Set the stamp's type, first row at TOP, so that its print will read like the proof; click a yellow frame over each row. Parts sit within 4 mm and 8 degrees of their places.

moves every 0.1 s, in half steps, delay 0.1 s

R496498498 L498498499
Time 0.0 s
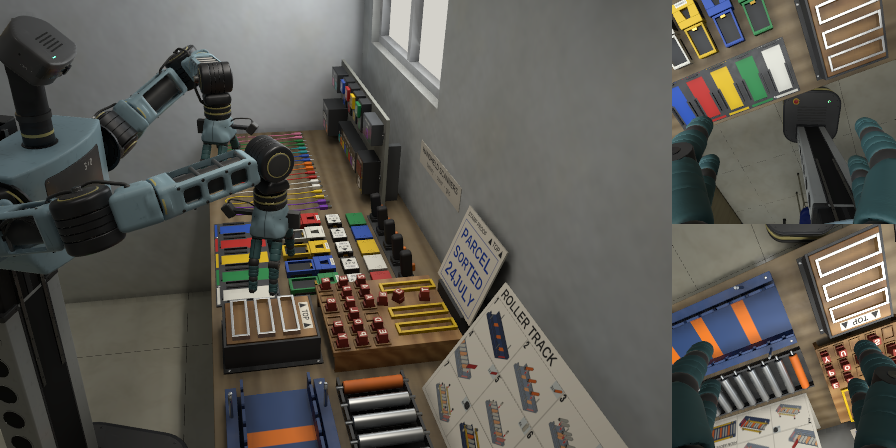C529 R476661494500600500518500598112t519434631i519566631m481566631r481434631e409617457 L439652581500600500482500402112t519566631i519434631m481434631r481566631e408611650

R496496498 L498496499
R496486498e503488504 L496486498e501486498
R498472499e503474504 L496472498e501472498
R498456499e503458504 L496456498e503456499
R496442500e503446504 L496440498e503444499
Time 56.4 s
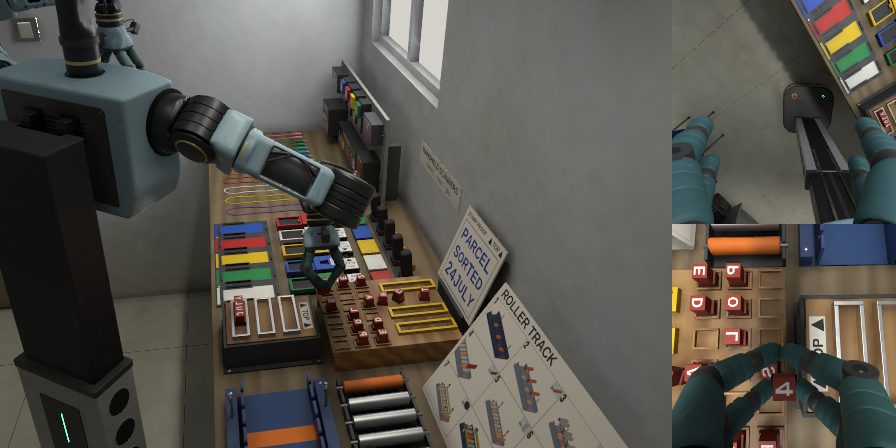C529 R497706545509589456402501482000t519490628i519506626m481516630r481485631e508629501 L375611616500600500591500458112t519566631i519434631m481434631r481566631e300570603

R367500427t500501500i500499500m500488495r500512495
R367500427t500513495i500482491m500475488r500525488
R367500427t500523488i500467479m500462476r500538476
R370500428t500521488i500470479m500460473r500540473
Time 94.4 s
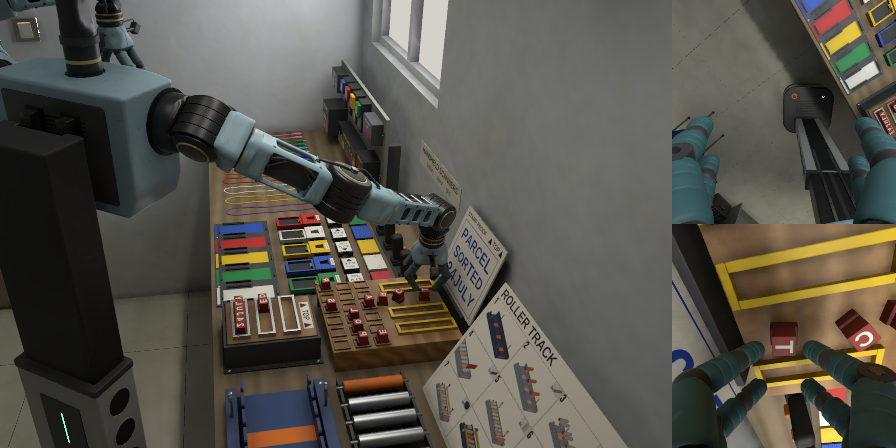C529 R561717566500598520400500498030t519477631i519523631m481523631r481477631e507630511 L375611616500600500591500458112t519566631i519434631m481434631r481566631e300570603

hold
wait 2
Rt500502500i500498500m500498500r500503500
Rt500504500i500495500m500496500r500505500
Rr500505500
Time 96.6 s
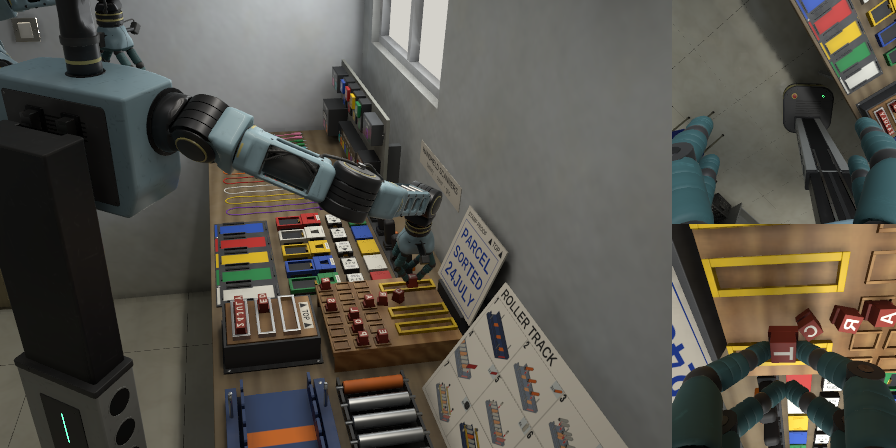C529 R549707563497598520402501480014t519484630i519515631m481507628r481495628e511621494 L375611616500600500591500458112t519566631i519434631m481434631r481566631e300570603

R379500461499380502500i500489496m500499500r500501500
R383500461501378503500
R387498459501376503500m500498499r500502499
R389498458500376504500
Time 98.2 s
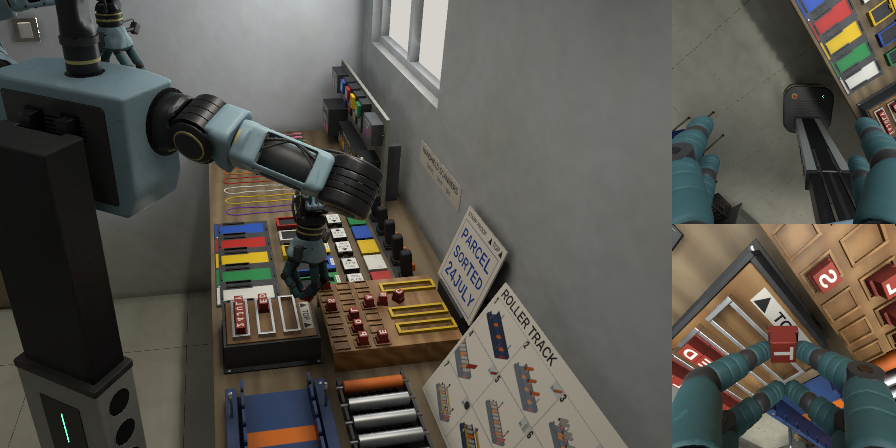C529 R486707539492598481592500461015t519484630i519515631m481508628r481494628e510616486 L375611616500600500591500458112t519566631i519434631m481434631r481566631e300570603

R399504471500410500500e491544518
R406510474499438502500e488548521
R427520485
R452528493499486502500
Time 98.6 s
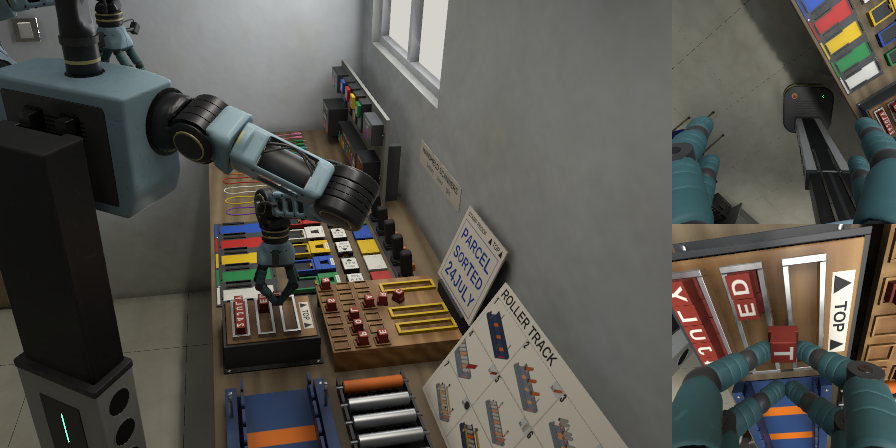C529 R472708534503598479599500512015t519484630i519515631m481508628r481494628e509622488 L375611616500600500591500458112t519566631i519434631m481434631r481566631e300570603

R473526496
hold
hold
hold
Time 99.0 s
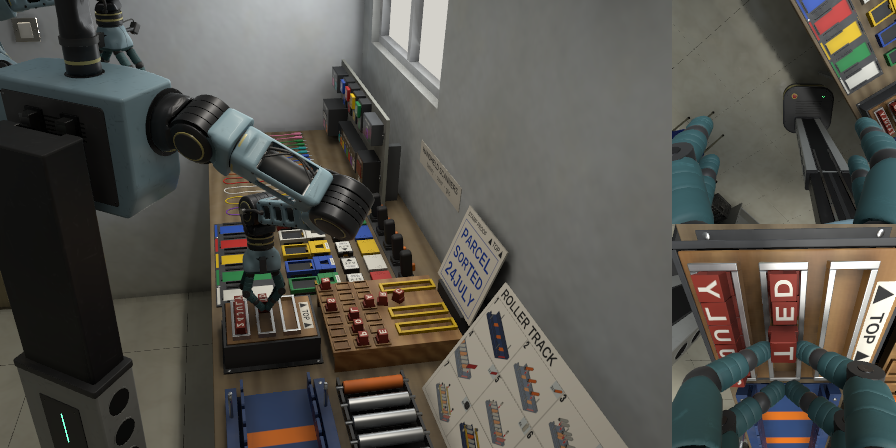C529 R466712534504598479598500518015t519484630i519515631m481508628r481494628e507627490 L375611616500600500591500458112t519566631i519434631m481434631r481566631e300570603

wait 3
R501500498
R503500499
hold
hold
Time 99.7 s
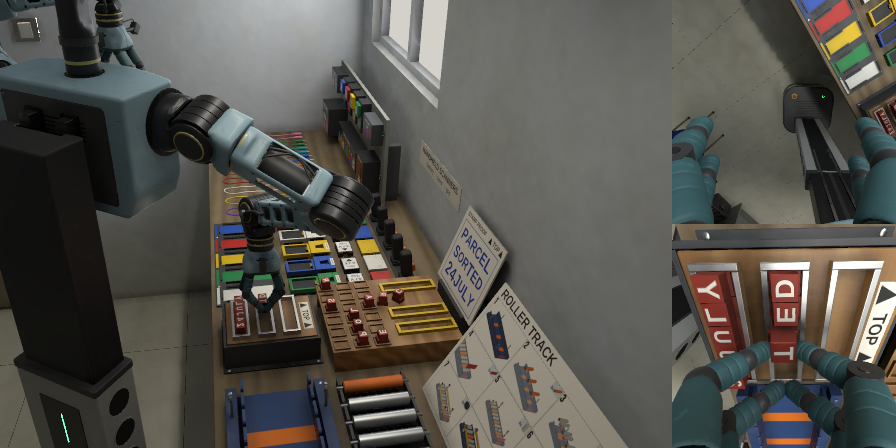C529 R466712533503598479598500518015t519484630i519515631m481508628r481494628e507628490 L375611616500600500591500458112t519566631i519434631m481434631r481566631e300570603

R501500498
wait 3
R500500500501500503500
R502502501500500509500
R505506504498500517500
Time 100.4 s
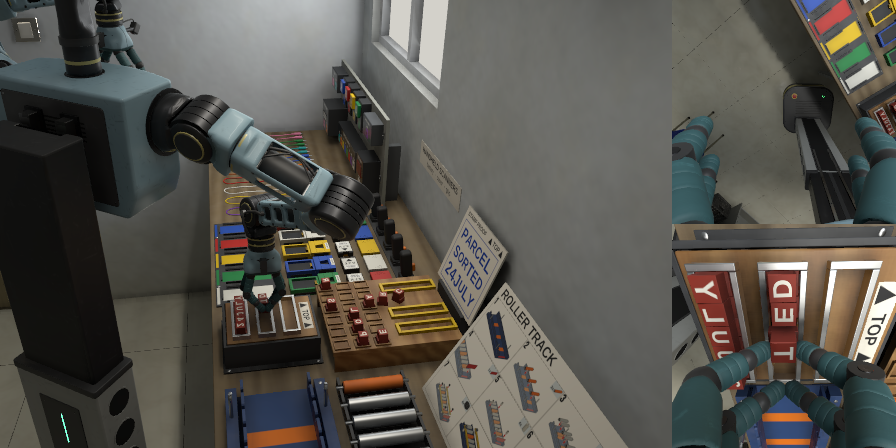C529 R466712534503598479598501518015t519484630i519515631m481508628r481494628e507627490 L375611616500600500591500458112t519566631i519434631m481434631r481566631e300570603

R506508505498500519500
R507508503498500517500
R508508502
R506508501
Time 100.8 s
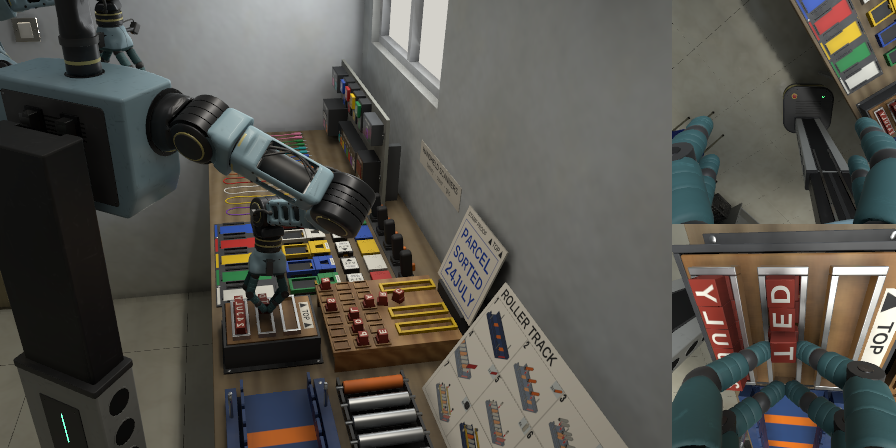C529 R467713534494597478598510518015t519484630i519515631m481508628r481494628e508626489 L375611616500600500591500458112t519566631i519434631m481434631r481566631e300570603

R501510498502500496500
R496512498502500487500
R493516497503500484500t500508497i500487495m500496498r500504498
R493514497502500481500t500509497
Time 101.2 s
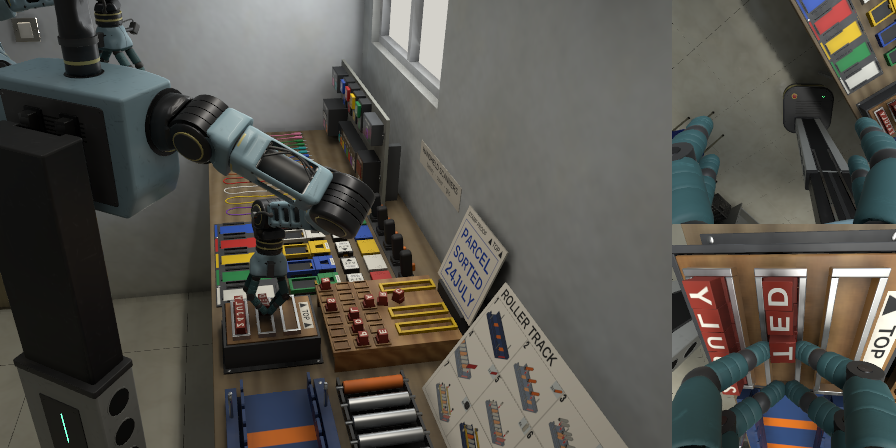C529 R467715534496598479598508518015t519483631i519515631m481508628r481494628e508626489 L375611616500600500591500458112t519566631i519434631m481434631r481566631e300570603

R495512497503500484500
Ri500486495m500495498r500505498
hold
hold
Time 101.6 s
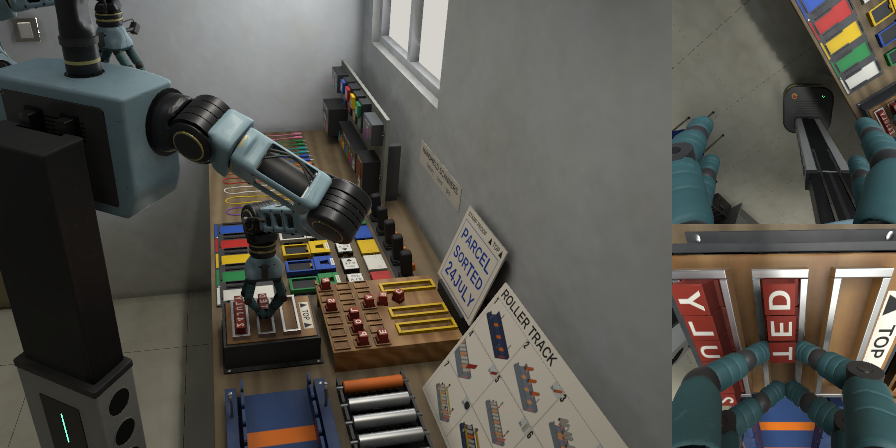C529 R467717534503598480598500518015t519483631i519514631m481507628r481494627e506629490 L375611616500600500591500458112t519566631i519434631m481434631r481566631e300570603

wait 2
Rt500504499i500493498m500498499r500502499
Rt500501500i500501500m500500499r500500499
Rt500498500i500502500m500502500r500498500
Rt500496500i500504500m500504500r500496500
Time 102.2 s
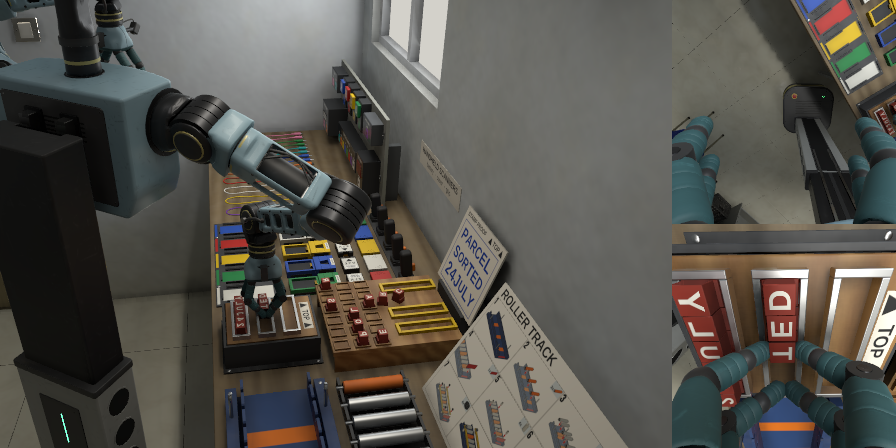C529 R467717534504598480598500518016t519483631i519515631m481508628r481494628e506630490 L375611616500600500591500458112t519566631i519434631m481434631r481566631e300570603

Rt500493500i500507500m500510502r500489502
R498500499t500493500i500507500m500511503r500487503
Rt500498500i500505500m500510503r500488503
Rm500507502r500492502
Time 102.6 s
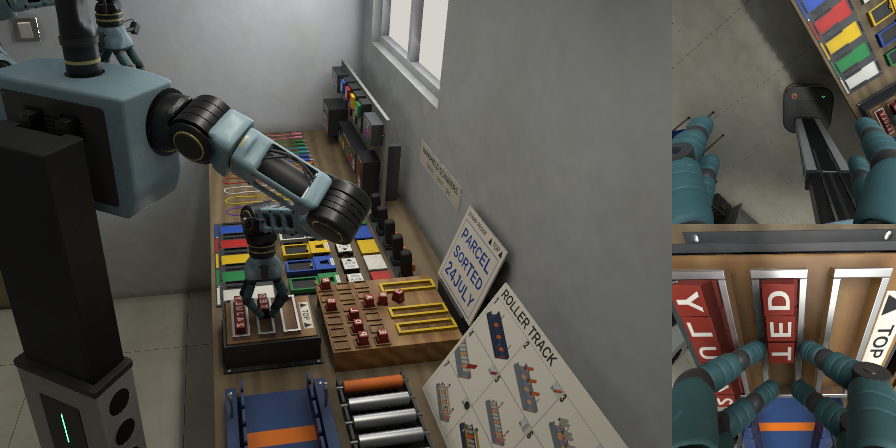C529 R467717534504598480598500518028t519476631i519521631m481515629r481486629e506630490 L375611616500600500591500458112t519566631i519434631m481434631r481566631e300570603

R499490497m500505501r500495501
R499474497
R506462505502504501500
R516456517502508501500
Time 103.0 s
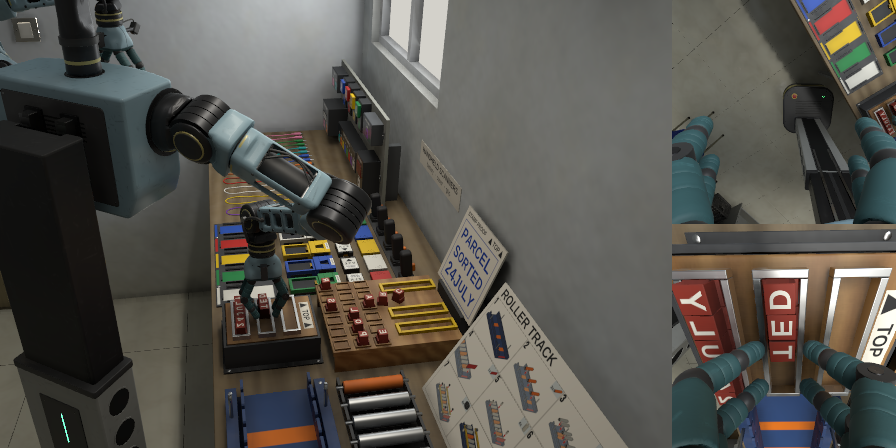C529 R467716534504598480598500518030t519477631i519523631m481522631r481478631e506629490 L375611616500600500591500458112t519566631i519434631m481434631r481566631e300570603

R528464529506528501500
R532478540513560500500
R534492545519590498500
R531500546522610495500
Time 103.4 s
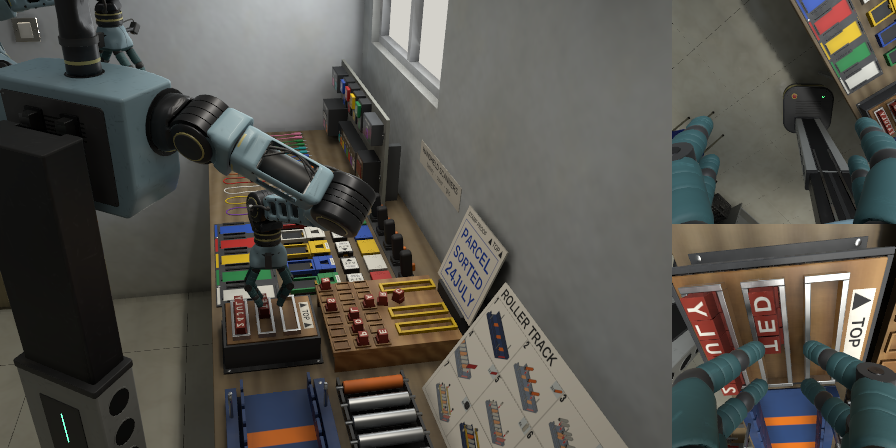C529 R470710538501598482600500507030t519477631i519523631m481523631r481478631e508625490 L375611616500600500591500458112t519566631i519434631m481434631r481566631e300570603

R532502544524618492500
R530502543524620487500
R533500543523622484500
R535500542520622481500
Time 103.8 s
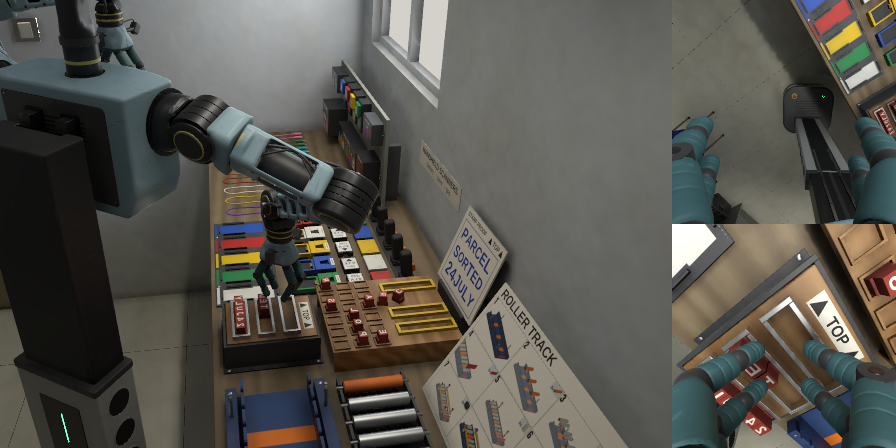C529 R475710545498600495587499450030t519477631i519523631m481523631r481478631e509623487 L375611616500600500591500458112t519566631i519434631m481434631r481566631e300570603

R538500541518622477500
R539500539514622476500
R541498535509622473500
R542498533504622473500
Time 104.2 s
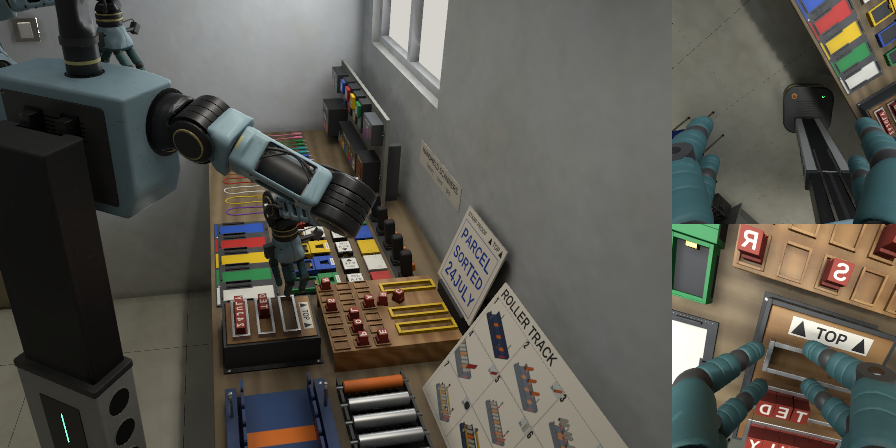C529 R481710552508600503540499408030t519477631i519523631m481523631r481478631e507626488 L375611616500600500591500458112t519566631i519434631m481434631r481566631e300570603

R542496532501622471500
R543496530496622471500
R541494526491622473500
R538494523487622476500
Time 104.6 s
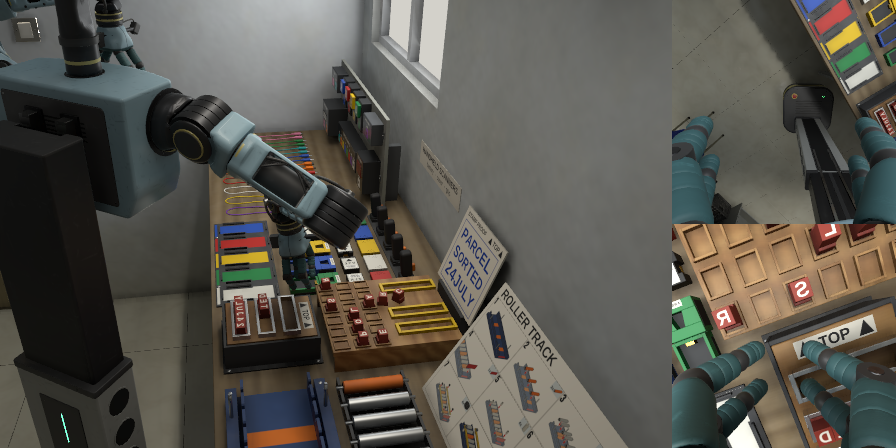C529 R488710557521598494477499403030t519477631i519523631m481523631r481478631e504634493 L375611616500600500591500458112t519566631i519434631m481434631r481566631e300570603

R536494522484622479500e478538578
R533494523481622480500e489518588
R536496526479614483500e498500592
R543500534480600486500e494498590
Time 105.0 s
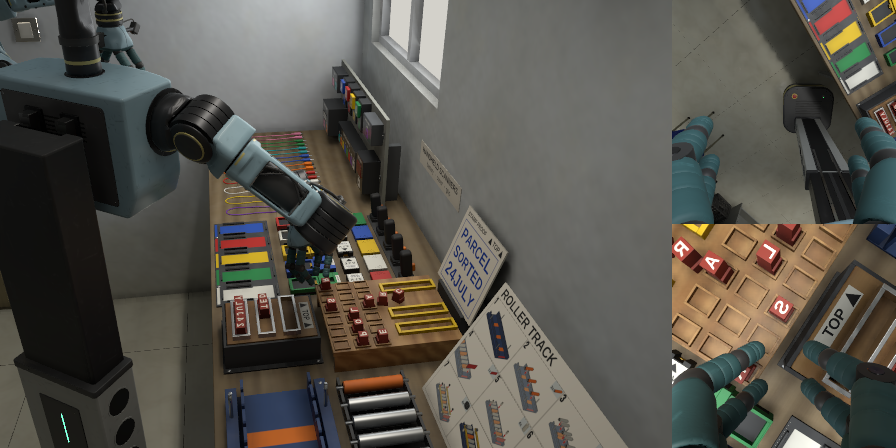C529 R494710560521594472423499437030t519477631i519523631m481523631r481478631e500641503 L375611616500600500591500458112t519566631i519434631m481434631r481566631e300570603

R541508535484576492500
R533516529491546496500
R520518519
R510514507
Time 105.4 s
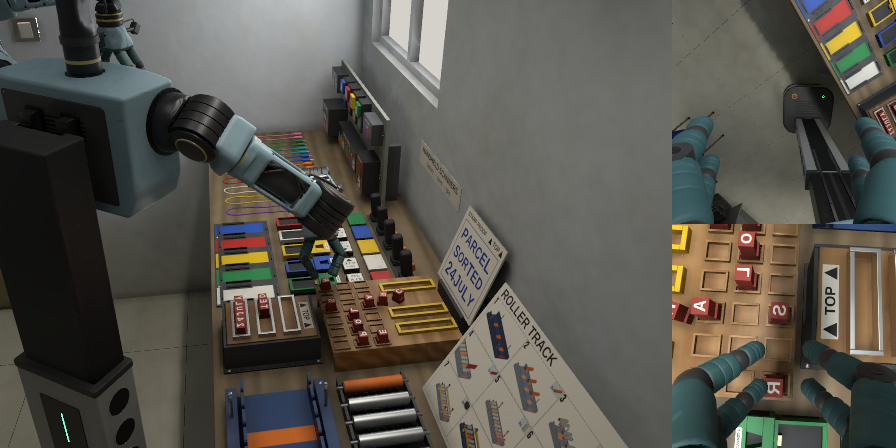C529 R500710565509589456402499478030t519477631i519523631m481523631r481478631e499642515 L375611616500600500591500458112t519566631i519434631m481434631r481566631e300570603

R505508503501502498500
hold
R501500498
hold
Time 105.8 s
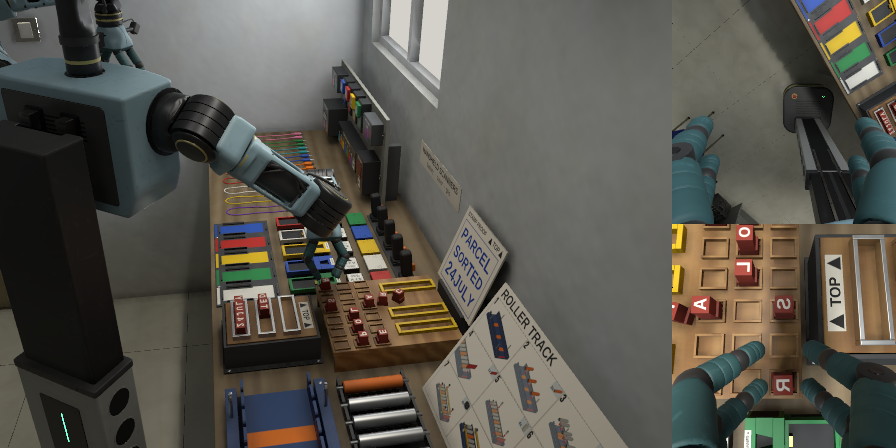C529 R501712566508589455402500481030t519477631i519523631m481523631r481478631e498642517 L375611616500600500591500458112t519566631i519434631m481434631r481566631e300570603

hold
R500510500
R499520502
R499530502
R500532500
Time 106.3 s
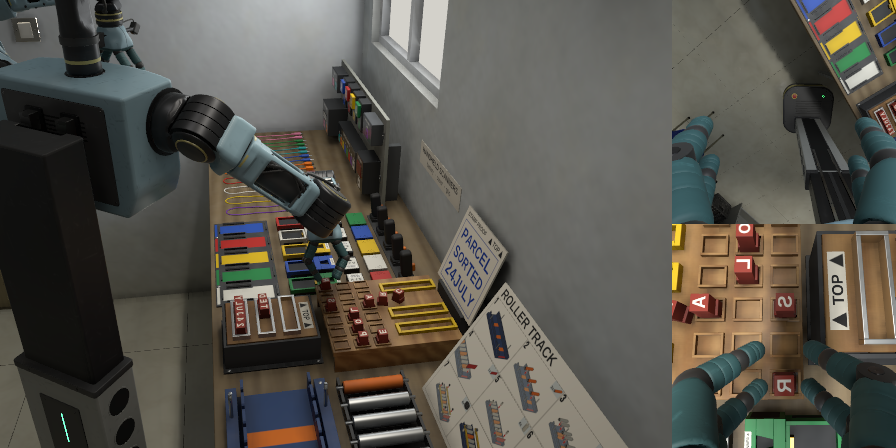C529 R501714567509589455402500481030t519477631i519523631m481523631r481478631e498642518 L375611616500600500591500458112t519566631i519434631m481434631r481566631e300570603

R500524500
R499514497
hold
hold
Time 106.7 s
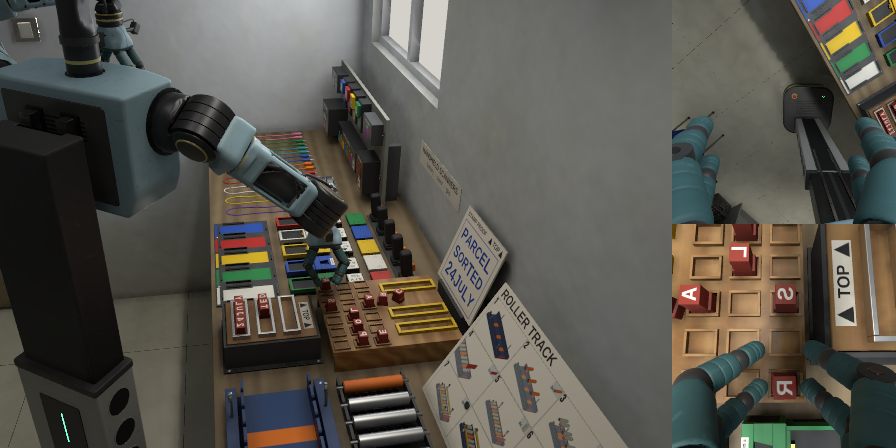C529 R501718567509589455402500481030t519477631i519523631m481523631r481478631e496643519 L375611616500600500591500458112t519566631i519434631m481434631r481566631e300570603

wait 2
Rt500504500i500495500m500495500r500504500
hold
Rt500504500i500495500m500495500r500504500
Rt500504500i500495500m500495500r500504500
